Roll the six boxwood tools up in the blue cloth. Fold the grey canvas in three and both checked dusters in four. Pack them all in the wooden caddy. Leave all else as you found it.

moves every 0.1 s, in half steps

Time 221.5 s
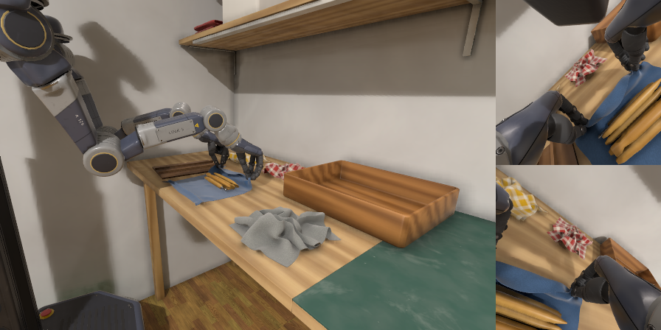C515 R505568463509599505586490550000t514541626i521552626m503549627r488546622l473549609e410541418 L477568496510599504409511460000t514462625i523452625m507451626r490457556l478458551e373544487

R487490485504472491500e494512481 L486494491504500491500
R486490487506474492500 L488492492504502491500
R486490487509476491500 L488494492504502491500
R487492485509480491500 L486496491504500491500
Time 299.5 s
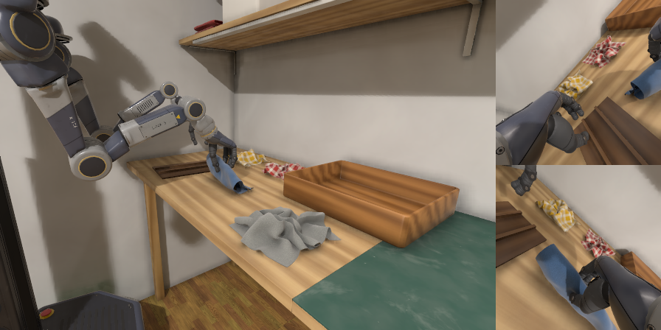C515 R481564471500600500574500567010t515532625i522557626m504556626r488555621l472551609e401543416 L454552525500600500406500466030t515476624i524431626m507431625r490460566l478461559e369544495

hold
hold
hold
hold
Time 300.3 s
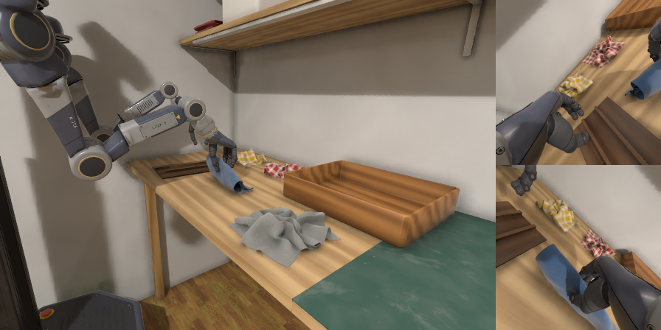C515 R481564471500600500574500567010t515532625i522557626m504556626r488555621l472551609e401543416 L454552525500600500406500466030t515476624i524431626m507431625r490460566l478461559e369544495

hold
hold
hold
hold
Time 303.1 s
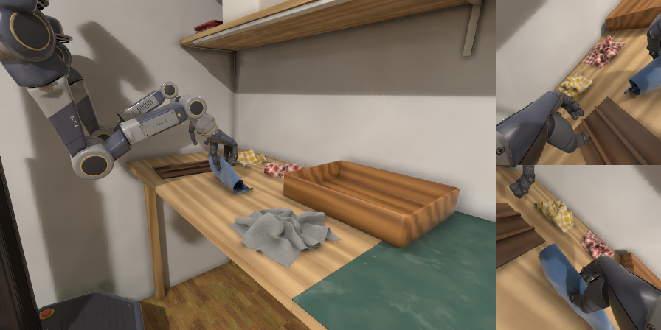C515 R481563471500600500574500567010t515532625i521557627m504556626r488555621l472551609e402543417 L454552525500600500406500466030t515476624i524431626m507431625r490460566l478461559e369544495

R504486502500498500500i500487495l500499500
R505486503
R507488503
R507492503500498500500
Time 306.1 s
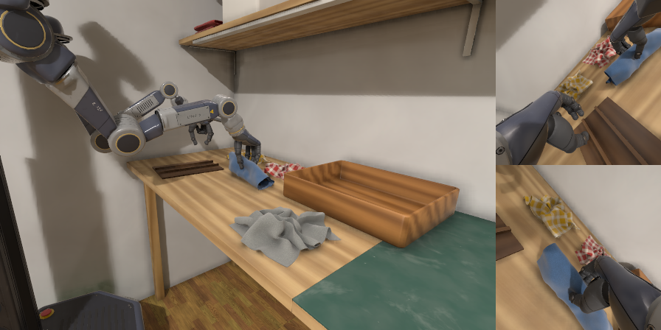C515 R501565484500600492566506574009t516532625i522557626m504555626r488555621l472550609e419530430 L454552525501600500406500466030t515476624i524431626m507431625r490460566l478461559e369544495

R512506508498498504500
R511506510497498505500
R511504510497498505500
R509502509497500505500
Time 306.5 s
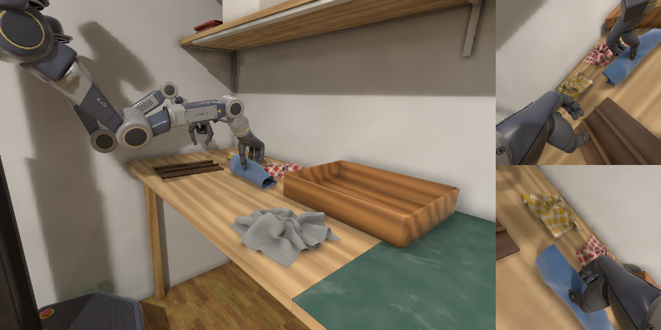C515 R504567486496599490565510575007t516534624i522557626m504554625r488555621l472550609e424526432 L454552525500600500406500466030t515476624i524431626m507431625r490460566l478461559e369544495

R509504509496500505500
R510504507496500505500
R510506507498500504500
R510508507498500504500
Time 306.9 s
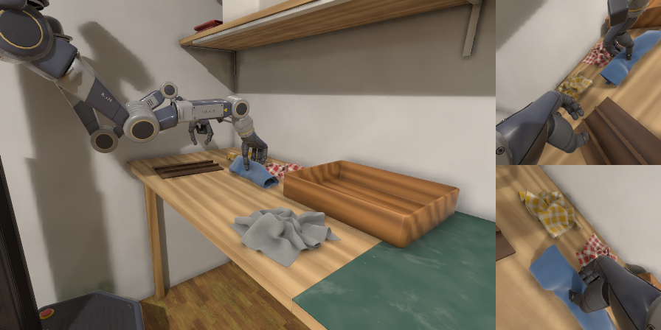C515 R506568488493599487565515575008t516533625i522557626m504554625r488555621l472550609e428521433 L454552525501600500406500466030t515476624i524431626m507431625r490460566l478461559e369544495

R512508508498502504500
R512508508498502504500
R511510505498502504500
R511512505500500504500
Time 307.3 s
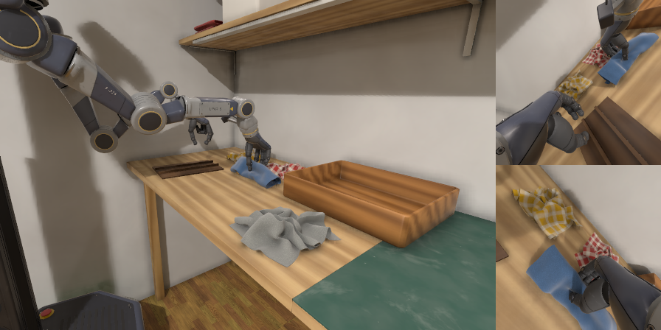C515 R509570490489598485565518574009t516532625i522557626m504555626r488555621l472550609e434516434 L453552525501600500406500466030t515476624i524431626m507431625r490460566l478461559e369544495

R509514504500500504500
R509516504499502502500
R505516503499502502500
R504514502
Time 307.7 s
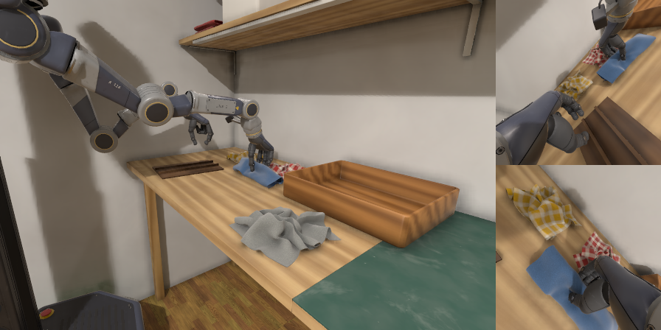C515 R511570491487598485565520573010t516531625i522557626m504555626r488555621l472550609e439510434 L454552525501600500406500466030t515476624i524431626m507431625r490460566l478461559e369544495

hold
R497512496500500500500
hold
hold
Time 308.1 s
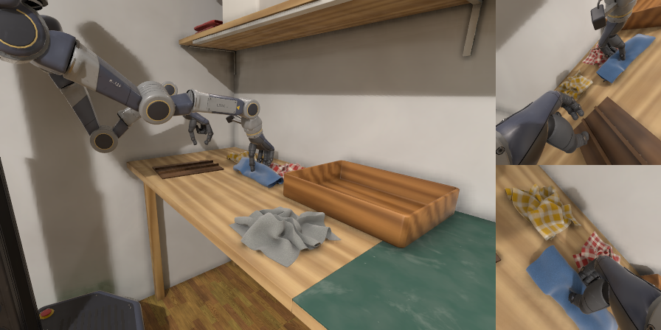C515 R511570491486598484566521573010t516531625i522557626m504555626r488555621l472550609e440509434 L453552525501600500406500466030t515476624i524431626m507431625r490460566l478461559e369544495

R496512498
hold
hold
hold
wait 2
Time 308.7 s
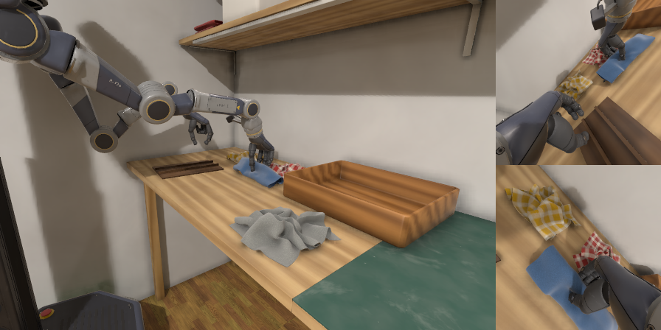C515 R511570491486598484566521573010t516531625i522557626m504555626r488555621l472550609e440508434 L454552525501600500406500466030t515476624i524431626m507431625r490460566l478461559e369544495

hold
hold
hold
hold
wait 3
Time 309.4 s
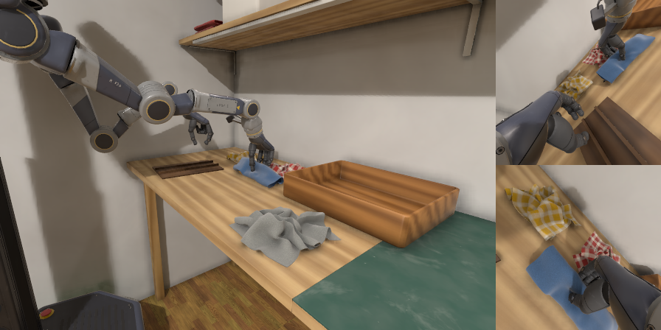C515 R511570491486598484566521573010t516531625i522557626m504555626r488555621l472550609e440508434 L454552525501600500406500466030t515476624i524431626m507431625r490460566l478461559e369544495

hold
hold
hold
hold
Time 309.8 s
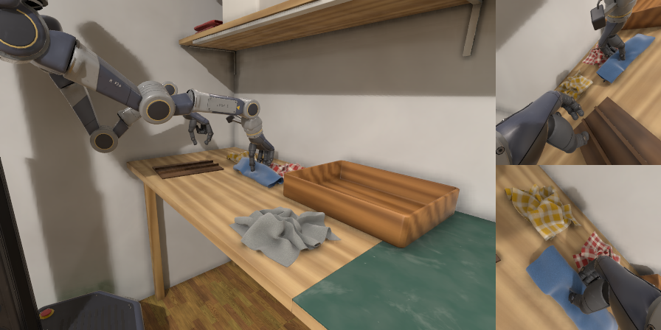C515 R511570491486598484566521573010t516531625i522557626m504555626r488555621l472550609e440508434 L454552525501600500406500466030t515476624i524431626m507431625r490460566l478461559e369544495

hold
hold
hold
hold
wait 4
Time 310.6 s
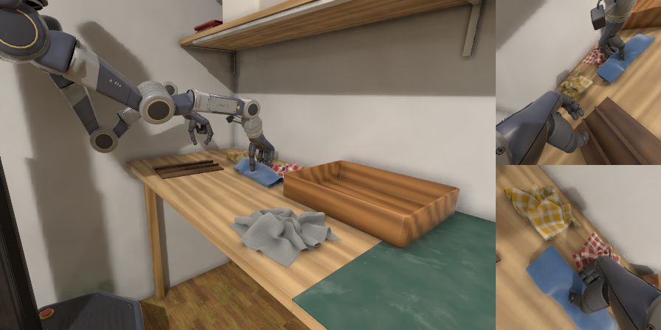C515 R511570491486598484566521573010t516531625i522557626m504555626r488555621l472550609e440508434 L454552525501600500406500466030t515476624i524431626m507431625r490460566l478461559e369544495

hold
hold
hold
hold
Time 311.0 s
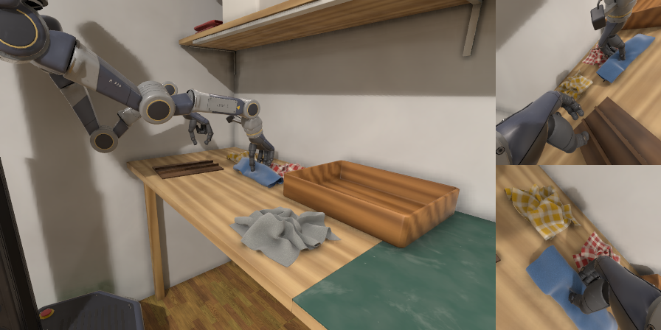C515 R511570491486598484566521573010t516531625i522557626m504555626r488555621l472550609e440508434 L454552525501600500406500466030t515476624i524431626m507431625r490460566l478461559e369544495

hold
hold
hold
hold
hold
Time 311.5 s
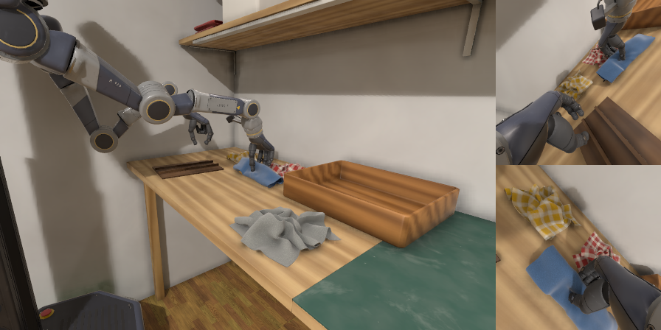C515 R511570491486598484566521573010t516531625i522557626m504555626r488555621l472550609e440508434 L454552525501600500406500466030t515476624i524431626m507431625r490460566l478461559e369544495

hold
hold
hold
hold
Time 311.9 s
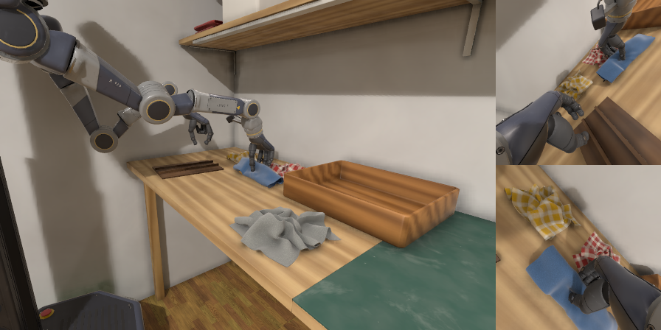C515 R511570491486598484566521573010t516531625i522557626m504555626r488555621l472550609e440508434 L454552525501600500406500466030t515476624i524431626m507431625r490460566l478461559e369544495

hold
hold
hold
hold
hold
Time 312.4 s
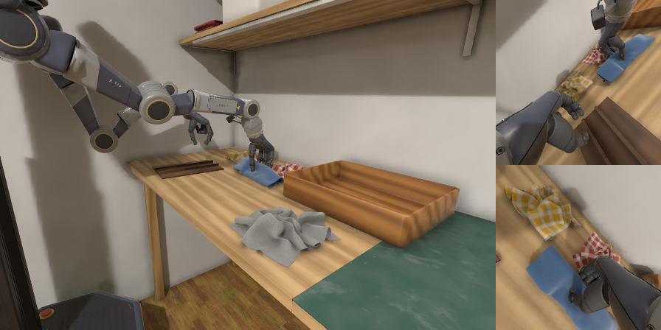C515 R511571491487598484566521573010t516531625i522557626m504555626r488555621l472550609e440508434 L454552525501600500406500466030t515476624i524431626m507431625r490460566l478461559e369544495

hold
hold
hold
hold
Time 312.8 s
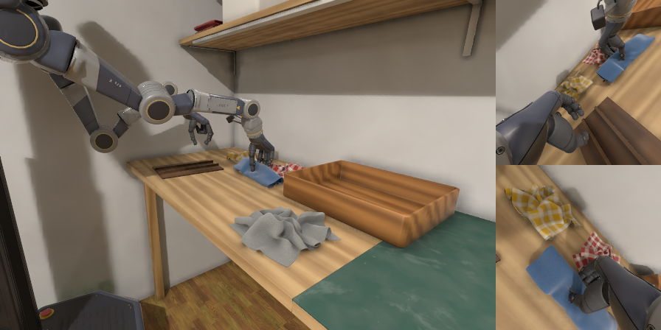C515 R511570491487598484566521573010t516531625i522557626m504555626r488555621l472550609e440508434 L454552525501600500406500466030t515476624i524431626m507431625r490460566l478461559e369544495

hold
hold
hold
hold
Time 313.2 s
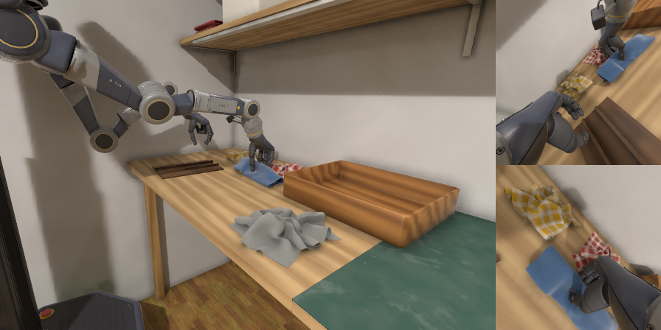C515 R511571491487598484566521573010t516531625i522557626m504555626r488555621l472550609e440508434 L454552525501600500406500466030t515476624i524431626m507431625r490460566l478461559e369544495

hold
hold
hold
hold
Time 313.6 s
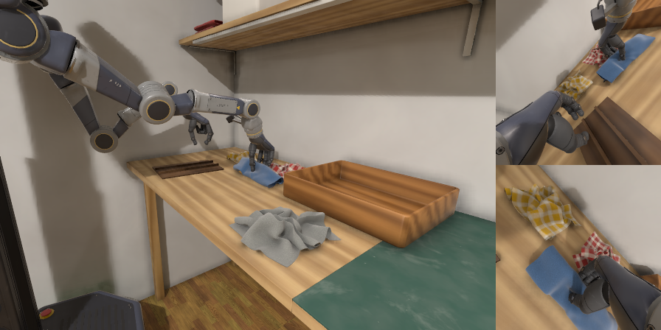C515 R511571491487598484566521573010t516531625i522557626m504555626r488555621l472550609e440509434 L454552525501600500406500466030t515476624i524431626m507431625r490460566l478461559e369544495

R496508498
R496502498503500499500
R496498498
R498496499
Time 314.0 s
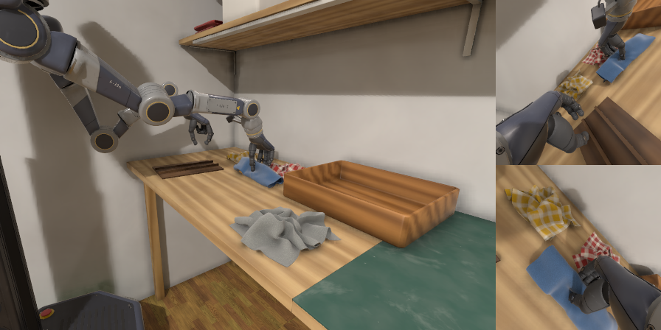C515 R511570491487598485566520573009t516532625i522557626m504555626r488555621l472550609e439510434 L454552525500600500406500466030t515476624i524431626m507431625r490460566l478461559e369544495

R498496499503500499500t500515495i498493497m501498498r500502500l499504500
R500496500504500497500t499504499i499502499m500506500r500508501l499511501
R499496502t499496500i499509499m500510500r500509500l500517500
R501496503501500498500t499494500i500509499m500510500r500510500l501513500
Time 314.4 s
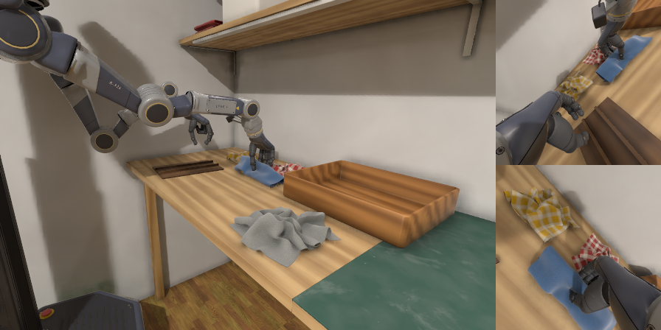C515 R512570492488598487566518573012t515533624i521560626m504560626r488562622l471560610e439510434 L454552525501600500406500466030t515476624i524431626m507431625r490460566l478461559e369544495

R502496501502500496500t499493500i500509500r500505500l501507499
R502496501t500497500i500503500l501503499
R500498500503500499500
R499494497503500499500t500499500m500501500r500501500l500502500
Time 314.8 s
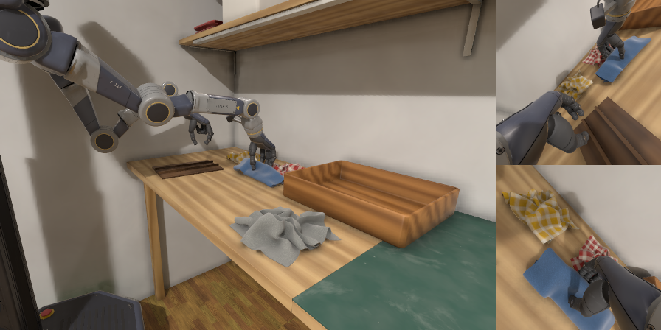C515 R513569493489599488566516573025t515527624i521567625m504567626r488567622l473568609e439510434 L454552525500600500406500466030t515476624i524431626m507431625r490460566l478461559e369544495

R497492496504500497500
R495488496504500495500l500501500
R496482494504500495500
R495476493506502496500
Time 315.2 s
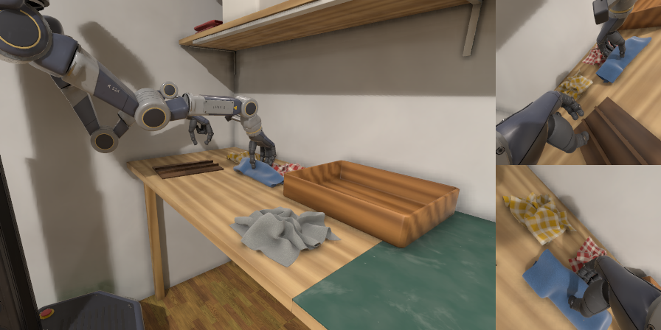C515 R512567492492599491566512574026t515526624i521567625m504567626r488568622l473569609e436513434 L454552525500600500406500466030t515476624i524431626m507431625r490460566l478461559e369544495

R494472490507502495500
R495472488505500494500e479514506
R495472488504502495500
R495472487504502497500t500498500i500502500m500502500r500502500l500502500
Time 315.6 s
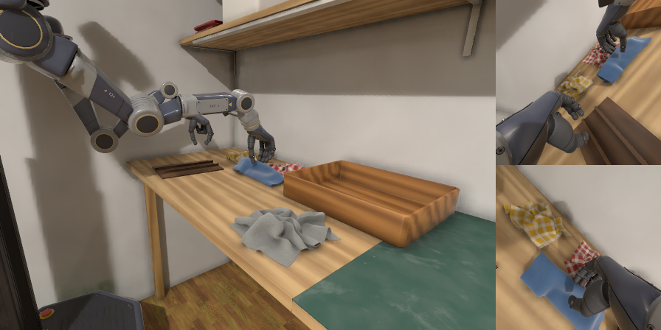C515 R512561491496600495568506573026t515526624i521567625m504567626r488568622l473570609e431518435 L454552525500600500406500466030t515476624i524431626m507431625r490460566l478461559e369544495

R497476474504502497500
R500476464504502497500
R500476445504502497500
R504474428
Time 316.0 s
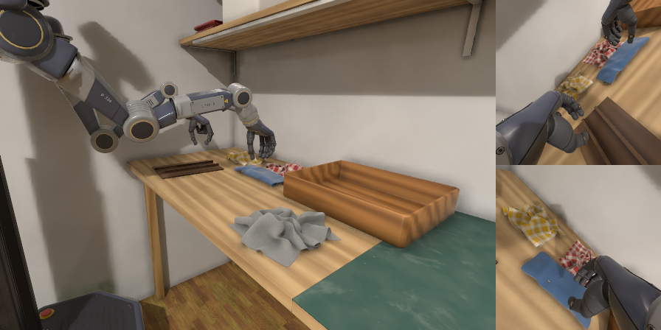C515 R512556483498600498569502572030t515524624i521569625m504569626r488570622l473571609e428522433 L454552525500600500406500466030t515476624i524431626m507431625r490460566l478461559e369544495

R504476418501504498500
R507476412501504498500
R506478414501502498500
R507480421503502499500
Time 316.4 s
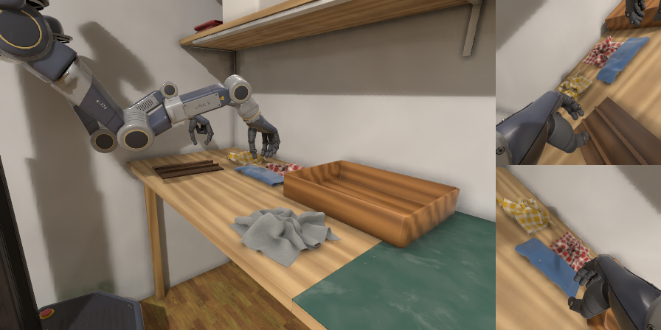C515 R513551465500600500571500571030t515524624i521569625m504569626r488570622l473571609e427527428 L454552525500600500406500466030t515476624i524431626m507431625r490460566l478461559e369544495

R505484436
R504488451500502500500
R501492474
R500496491
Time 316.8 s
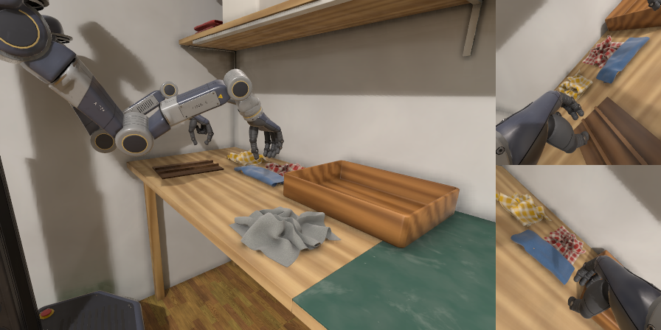C515 R514548454500600500572499570030t515524624i521569625m504569626r488570622l473571609e428529425 L454552525500600500406500466030t515476624i524431626m507431625r490460566l478461559e369544495

R498498499
hold
hold
hold
R497504510500502500500t500492500i500509500m500508500r500508500l500508500
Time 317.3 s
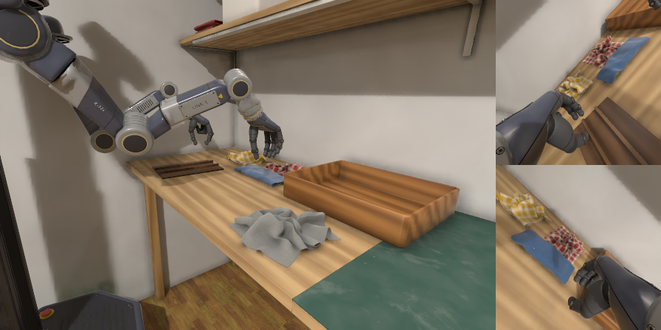C515 R514548454500600500572500570030t515524624i521569625m504569626r488570622l473571609e428528425 L454552525500600500406500466030t515476624i524431626m507431625r490460566l478461559e369544495

R498510521501504498500t500484500i500517500m500515500r500516500l500517500e492496512
R499514530501504498500t500476500i500524500m500519500r500518501l500520499
R499514533501504498500t500477500i500522500m500523500r500522500l500518496
R500516536503504499500
